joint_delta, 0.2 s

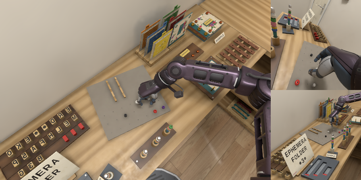R joints 89 44 -102 91 122 -52 -38, 482 -81 88, -21 6 -98, 26 96 0, 16, tips 13 19 105, 13 60 106, 6 36 62, -8 34 56, -18 33 50. Torso joints 619. Camera 269 70 737, 39 -18 -90, -37 -93 3

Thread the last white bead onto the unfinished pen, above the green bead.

R449431514385499515470500t500500500i500501500m500500500r500500500l500500500
